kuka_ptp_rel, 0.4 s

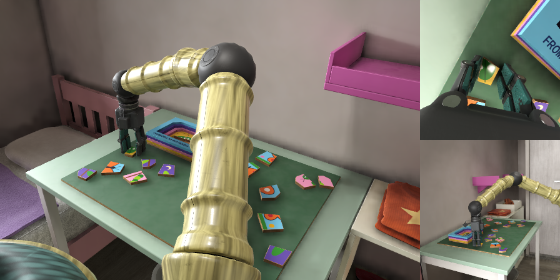R joints 120 10 46 72 -47 -69 60, 889 -4 32, -1 0 -100, -31 -95 0, 45. Torso joints 415. Camera -114 -228 619, 87 -4 -49, -3 -100 2

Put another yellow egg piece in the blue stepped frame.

PTP_REL {A1 -0.05, A2 0.00, A3 -0.02, A4 -0.05, A5 0.04, A6 0.06, A7 -0.05}
GRIP(32.5)
